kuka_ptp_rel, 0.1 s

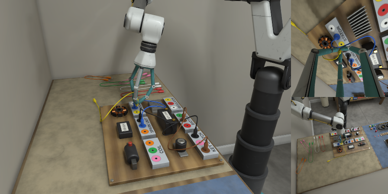R joints 93 74 -114 125 -115 66 136, 401 -297 71, 23 -3 -97, -18 98 -7, 6, tips 0 -8 198, 10 3 199, -7 7 199. Torso joints 466. Base. Camera 785 384 474, -48 -76 -44, -85 53 0

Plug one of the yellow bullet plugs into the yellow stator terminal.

PTP_REL {A1 0.06, A2 0.07, A3 0.07, A4 0.13, A5 0.05, A6 0.12, A7 0.01}
GRIP(3.4)
